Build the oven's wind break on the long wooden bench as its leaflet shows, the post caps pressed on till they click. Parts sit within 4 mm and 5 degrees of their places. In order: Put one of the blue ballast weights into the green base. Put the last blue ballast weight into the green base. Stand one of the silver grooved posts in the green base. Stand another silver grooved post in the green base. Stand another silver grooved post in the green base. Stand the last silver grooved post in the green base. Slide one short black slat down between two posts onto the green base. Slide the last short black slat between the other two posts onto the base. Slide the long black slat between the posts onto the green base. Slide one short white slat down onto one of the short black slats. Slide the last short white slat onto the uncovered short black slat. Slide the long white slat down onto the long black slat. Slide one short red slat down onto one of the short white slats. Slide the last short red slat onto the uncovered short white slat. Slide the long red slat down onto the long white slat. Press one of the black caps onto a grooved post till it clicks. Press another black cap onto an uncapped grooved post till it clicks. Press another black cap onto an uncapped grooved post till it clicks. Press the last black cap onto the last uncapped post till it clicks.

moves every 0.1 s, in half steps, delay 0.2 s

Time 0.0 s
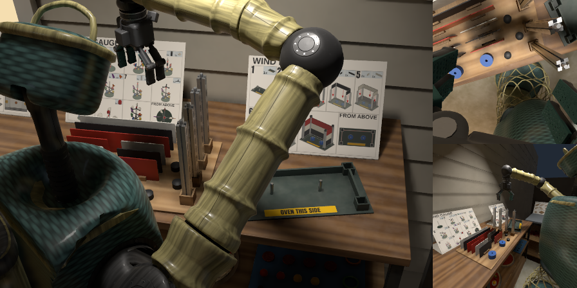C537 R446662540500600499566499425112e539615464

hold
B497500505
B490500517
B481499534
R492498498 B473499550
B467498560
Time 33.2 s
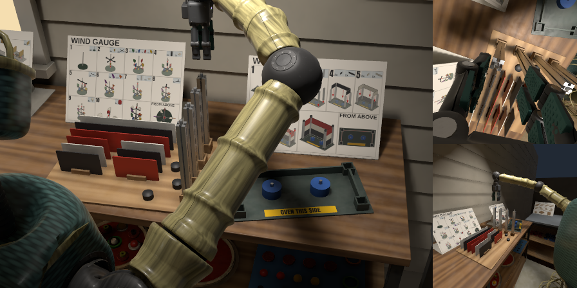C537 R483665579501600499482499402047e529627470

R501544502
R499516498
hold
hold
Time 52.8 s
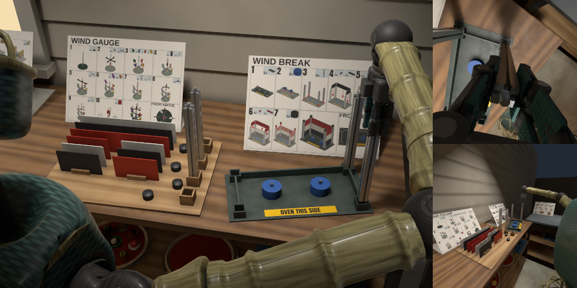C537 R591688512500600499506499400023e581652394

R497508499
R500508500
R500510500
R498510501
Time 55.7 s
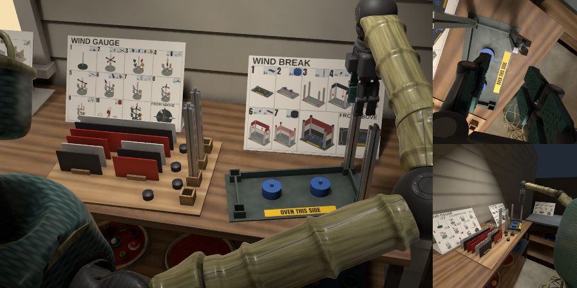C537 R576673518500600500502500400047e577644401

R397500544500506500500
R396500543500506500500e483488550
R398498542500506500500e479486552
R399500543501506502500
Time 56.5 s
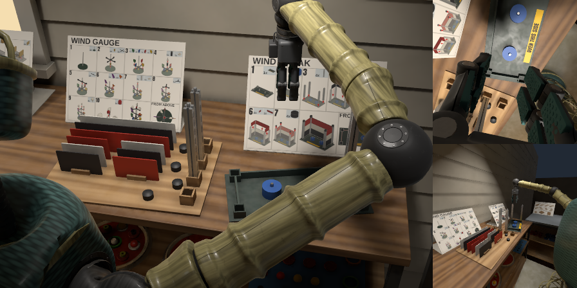C537 R533673537500600499493499400047e567635423

R399498543501506502500
R399498543501506502500e460486563
R399500543501506502500e457488565
R399502543500506500500e452486565
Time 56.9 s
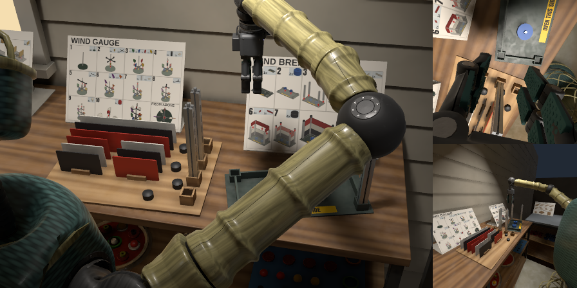C537 R508673547500600499487499401047e559630437

R399500543500506500500
R401498542501506502500
R408502539501506502500
R421508533
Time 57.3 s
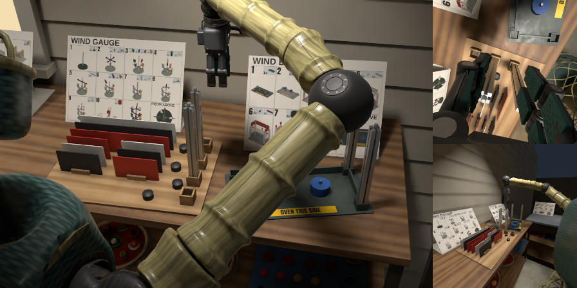C537 R490673556500600499483499401047e547627451

R450516522502502499500
R477522508
R496516501501502502500
hold
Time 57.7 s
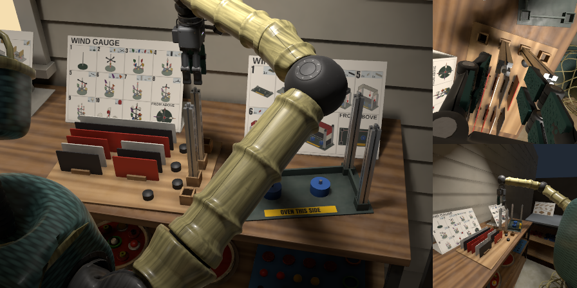C537 R478676561501600499481499402047e541626458

hold
hold
hold
hold
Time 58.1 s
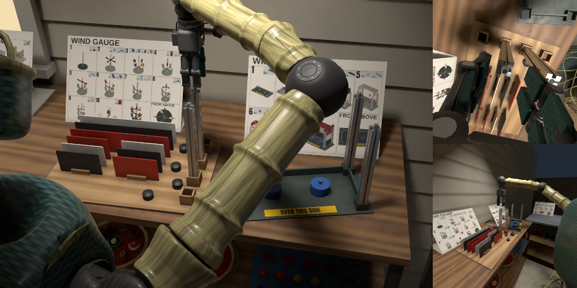C537 R478677561500600500480500402047e541627458

R502500499
R503500498
hold
hold
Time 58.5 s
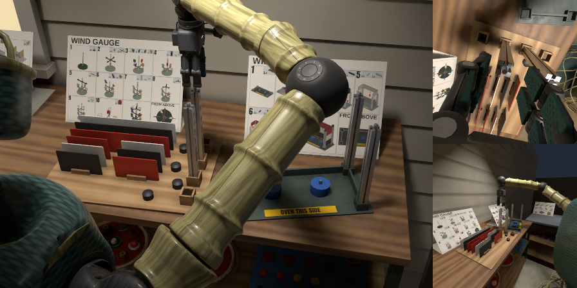C537 R478677560500600500480500402047e541627458

hold
R498512501
R498526501
R501542502
R500548500
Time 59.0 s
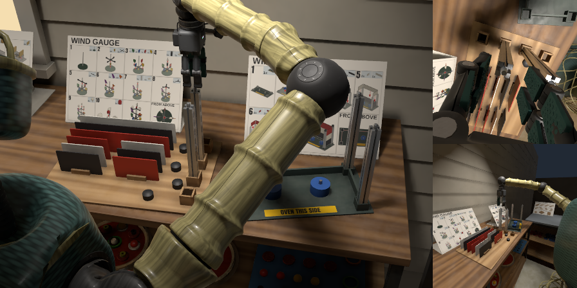C537 R478679560500600500480500402047e542628458

R497550499
R498548501
R500542500
R500532500
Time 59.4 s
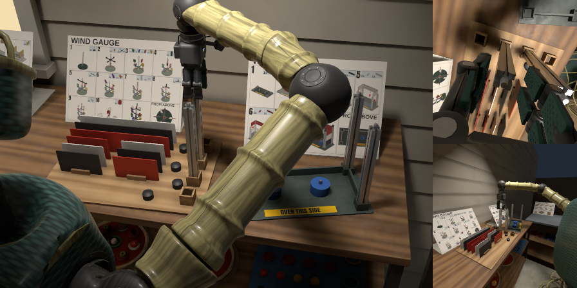C537 R478689561500600499480499402047e544632459

R499516498
hold
hold
R500500500500500500460
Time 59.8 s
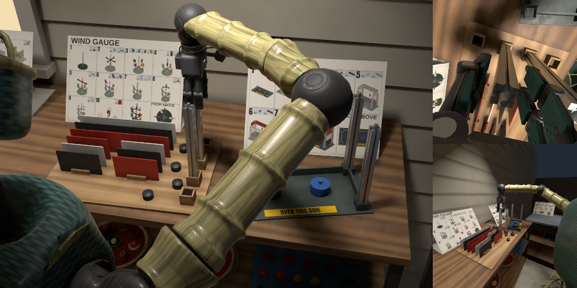C537 R478695561500600500480500402047e545634460

R500500500500500500460
R498500501500500500460
R498500501500500500469
hold
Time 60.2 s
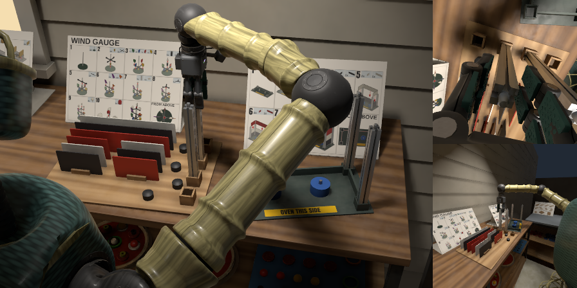C537 R478695561500600500480500402023e544634460

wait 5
R497500499
hold
hold
hold
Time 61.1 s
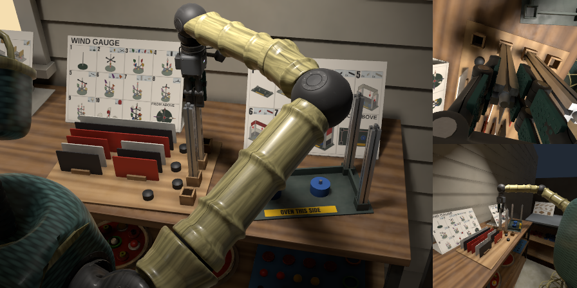C537 R478695561500600499480500402023e544634460

R500488500
R500470500
R500442500
R506422494500498500500
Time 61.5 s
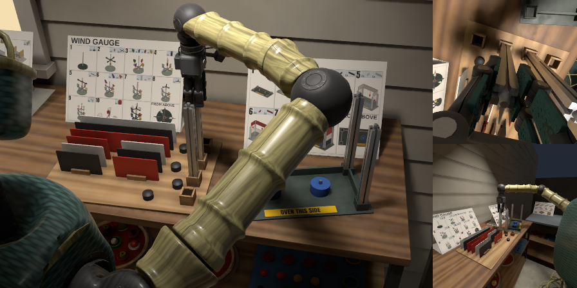C537 R478692561500600499480499402023e544633460

R532430479502490499500
R561456462500482500500
R583488452500478500500
R590512447499476498500
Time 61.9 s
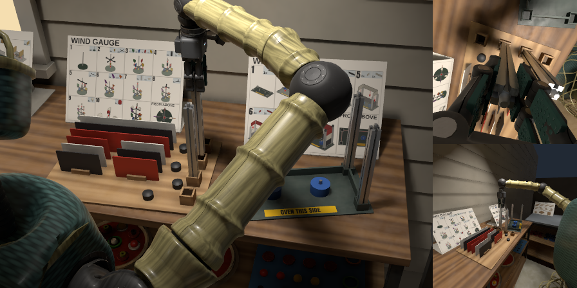C537 R482680558500600500485500401023e547629453

R579526452499478498500
R564526460497480499500e548534453
R541526475498488501500
R518526491500496500500
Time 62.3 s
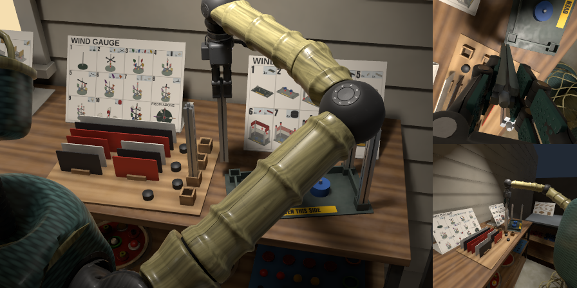C537 R500683547501600500502500400023e559634441

R502516499
R496504501
hold
hold
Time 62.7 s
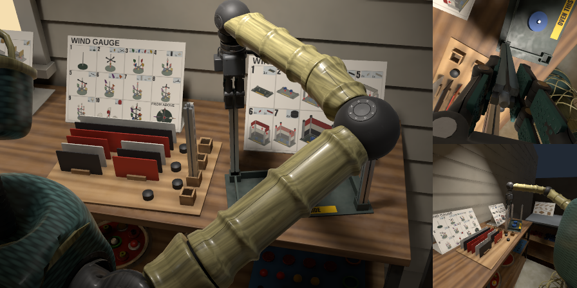C537 R504687545500600499506499400023e561637439

hold
R500502500
R500506500
R502508499
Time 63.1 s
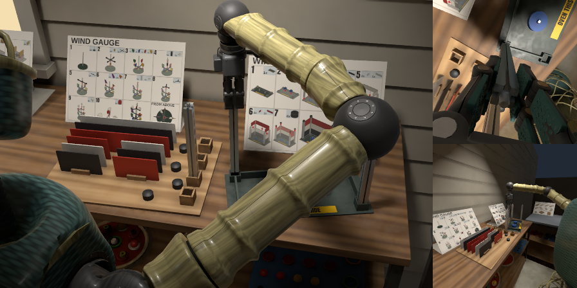C537 R504687545500600500505500400023e561637439

R502508499
R500508500
R498508501
R500510500
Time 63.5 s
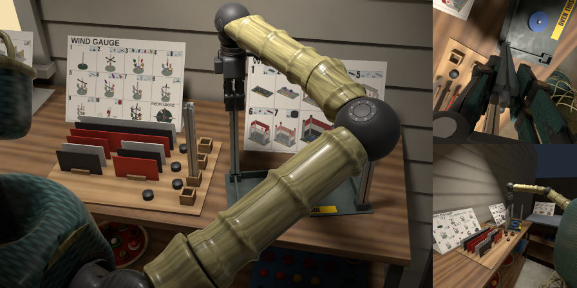C537 R505689545500600500505500400023e561638439

R499510498
R499508498
R500508500
R498510501
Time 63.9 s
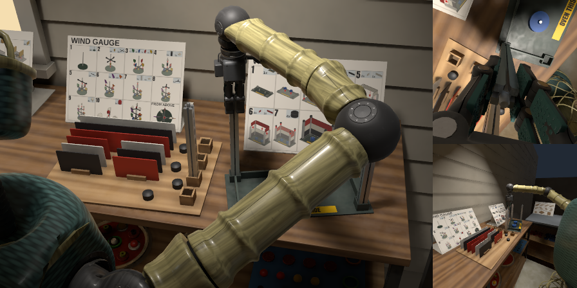C537 R504692545500600500505500400023e562638439

R498510501
R500508500
R499508498
R499508498
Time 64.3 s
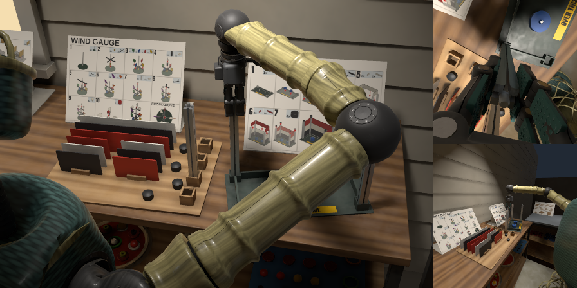C537 R505694545500600500505499400023e562639439

R500506500
R500502500
hold
hold
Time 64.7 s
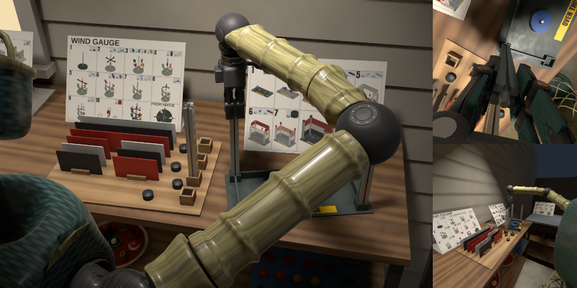C537 R505695545500600499505499400023e562640439

hold
hold
R498500501500500500520
hold
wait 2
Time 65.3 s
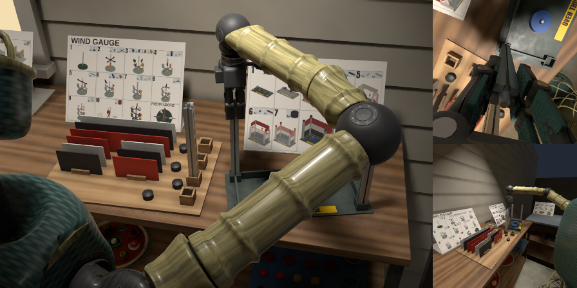C537 R505696545500600500505500400043e562640439

hold
hold
R499486498
R499470498
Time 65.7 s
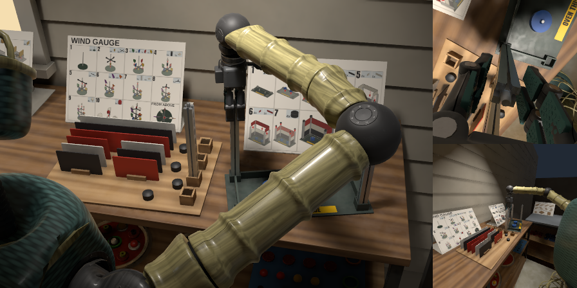C537 R505696545500600500505500400044e562640439

R497442499
R490422499500502500503
R463420496500508500500
R431434491500516500500
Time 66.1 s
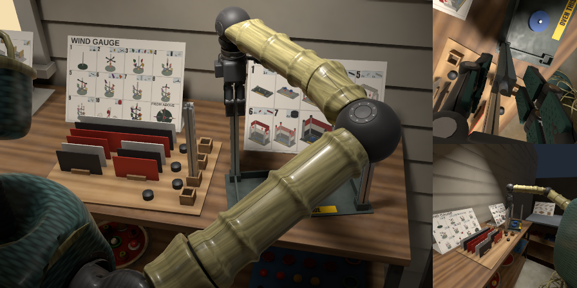C537 R504687545500600500505500400044e560635439

R406456488499522498500
R397476487499524498500
R403492488500522500500
R418500489501520502500
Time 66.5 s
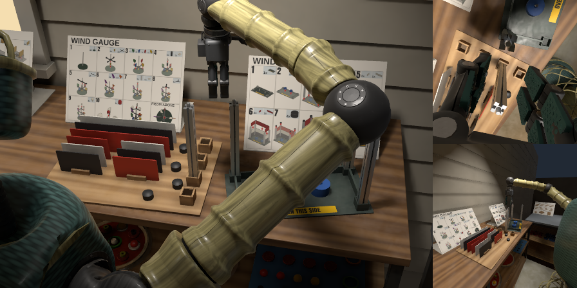C537 R489675543501600499493499400047e552626443

R450512493499514503500
R477522498
R496518501
hold
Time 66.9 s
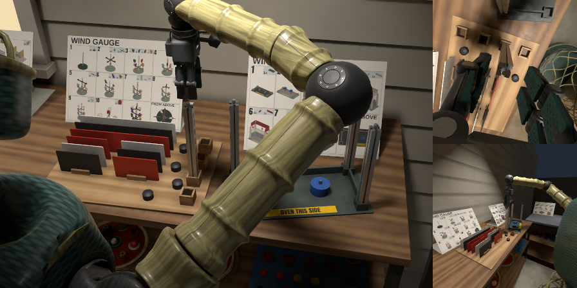C537 R474675541501600499480499402047e548623446

hold
hold
R500514500e505512504
R500528500
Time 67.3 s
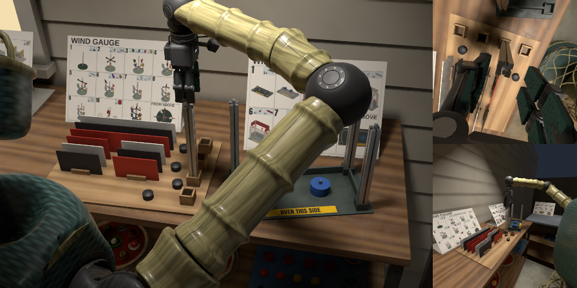C537 R474677541500600499480499402047e548623446

R500542500
R500548500
R499550498
R500548500
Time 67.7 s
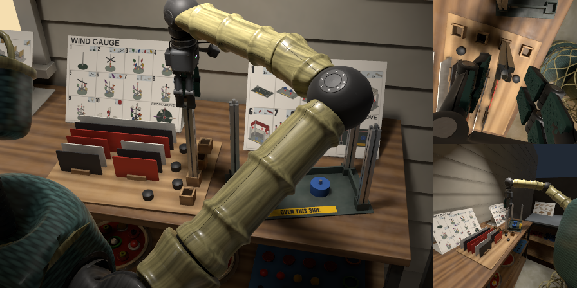C537 R474684541500600499480499402047e550627447

R500540500
R498532501
R498518501
hold
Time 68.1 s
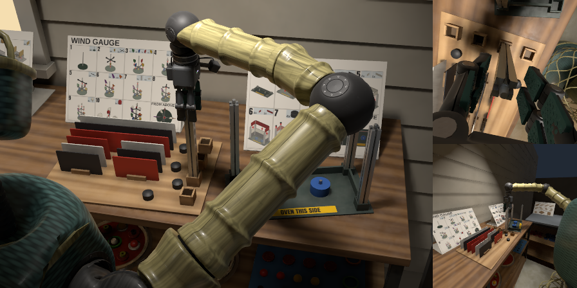C537 R474693541500600499480499402047e551630448

hold
R499498498502500499460
R500498500500500500460
R500500500500500500460
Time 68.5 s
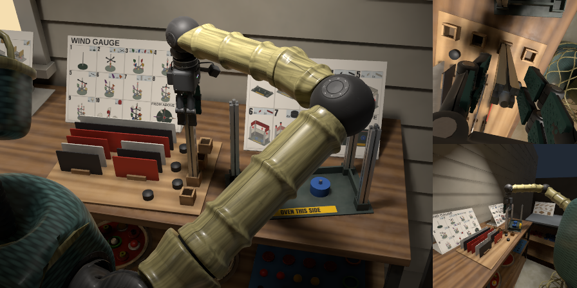C537 R474695541500600500480500402041e551631448

hold
hold
hold
R500488500
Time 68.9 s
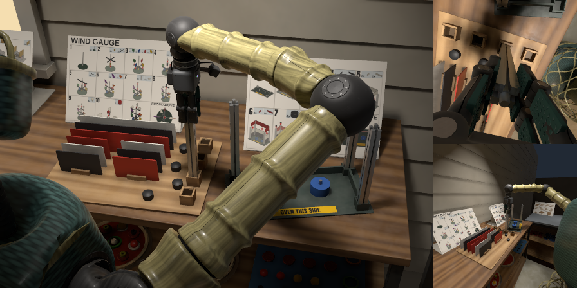C537 R474695541500600499480499402023e552631448

R500474500
R497446499
R499424496
R512414485500498500500
R529422471500496500500
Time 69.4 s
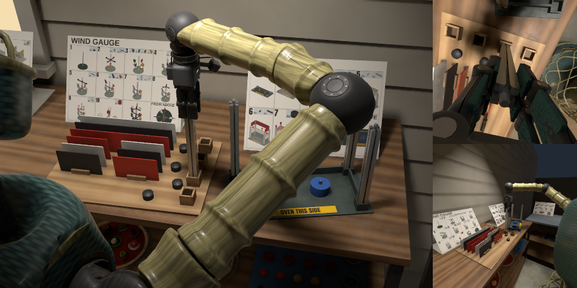C537 R474685541500600499480499402023e550626447

R548454449500490500500
R564492433500484500500e554522430
R571518426500482500500
R574526427499484498500
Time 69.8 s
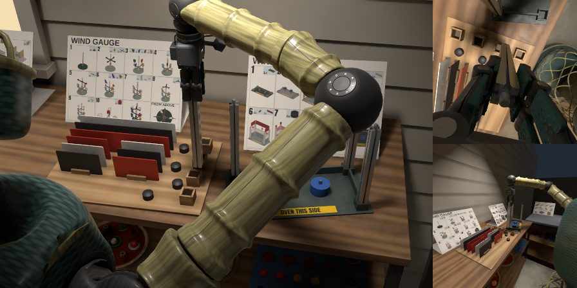C537 R482674533500600500486500401023e557625435

R571526426497484499500
R567526427497484499500
R562528435500486500500
R551528447500488500500
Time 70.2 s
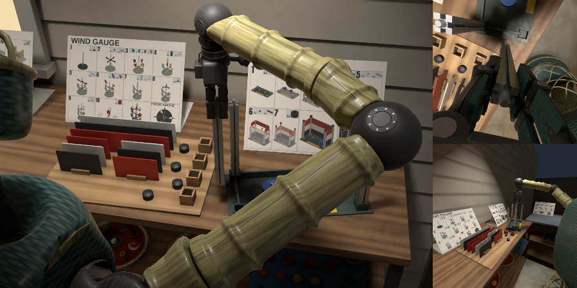C537 R497679517500600500498500400023e568633417

R529528468
R511524488
R500514500
hold
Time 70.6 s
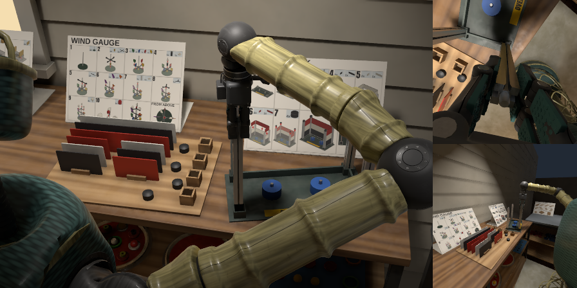C537 R507686507500600500505500400023e573638408

hold
hold
hold
R499500498
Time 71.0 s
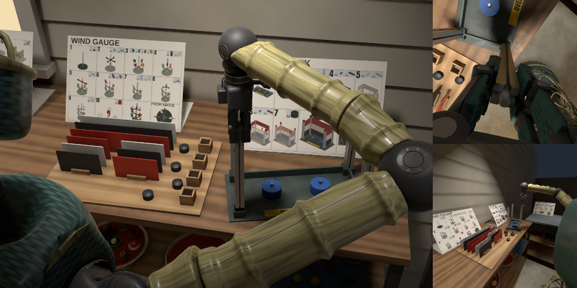C537 R507687507500600500505500400023e573639408

R499504498
R500508500
R498508501
R498508501
R499508498
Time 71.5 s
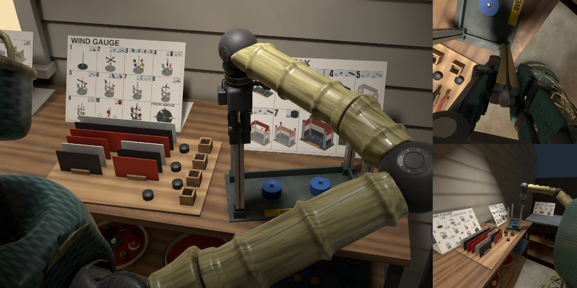C537 R507688507500600500505500400023e574639408

R500510500e504510502
R500510500e503510505
R498510501
R498508501
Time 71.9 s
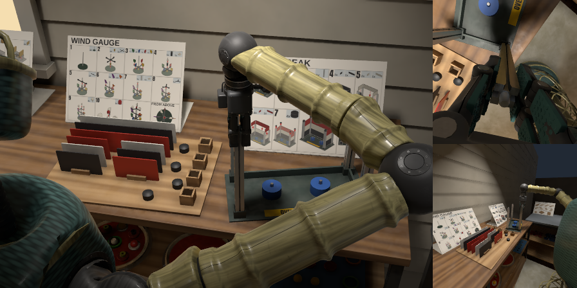C537 R507690507500600500505500400023e574641408

R497508499
R499508498
R500508500
R500508500
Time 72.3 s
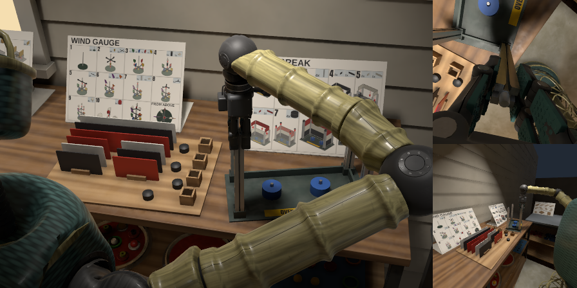C537 R506693507500600500505500400023e575642408

R498508501
R498508501
R500506500
R500502500
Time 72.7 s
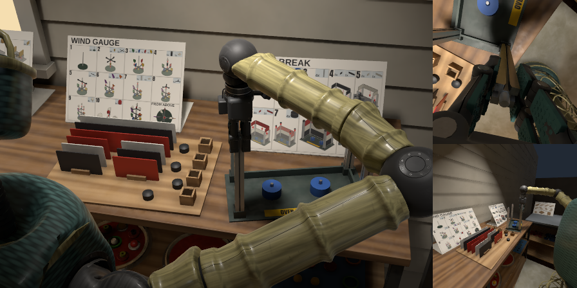C537 R506695507500600500505500400023e575642408

hold
hold
R498500501500500500520
hold
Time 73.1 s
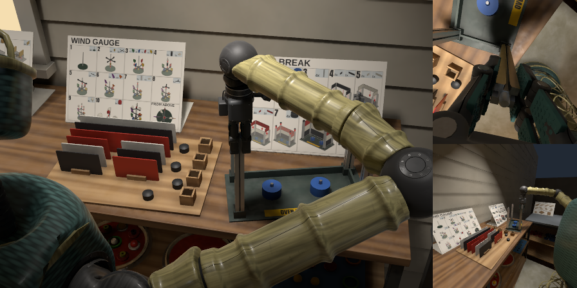C537 R507695507500600500505500400023e575643408

hold
hold
hold
hold
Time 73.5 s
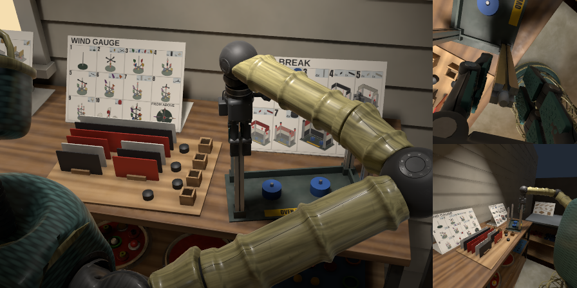C537 R507695508500600500505500400044e575643408

R499486498
R499468498
R497438499
R496414501
